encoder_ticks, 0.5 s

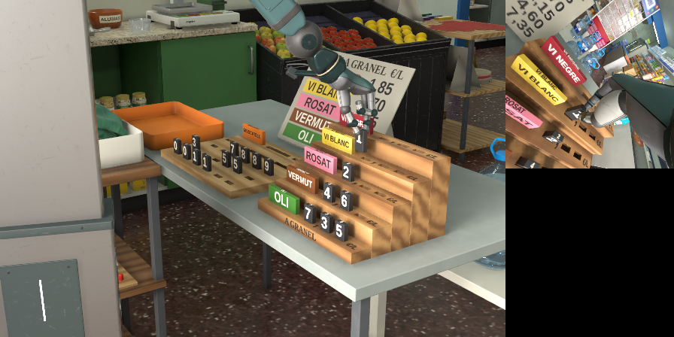R joints 89 48 91 -2 -21, 68 -670 984, -21 -13 -97, 29 -95 7, 2, tips 15 34 125, 16 56 126, 6 45 64. Torso joints 746. Base. Camera -1323 -152 1398, 93 -18 -33, -20 -98 -1
3066,2599,3084,2020,1810,2,15,34,125,16,56,126,6,45,64,746,0,0,2048

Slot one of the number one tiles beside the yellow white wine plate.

3072,2624,3057,2016,1803,0,16,42,122,17,48,123,6,45,64,746,0,0,2048
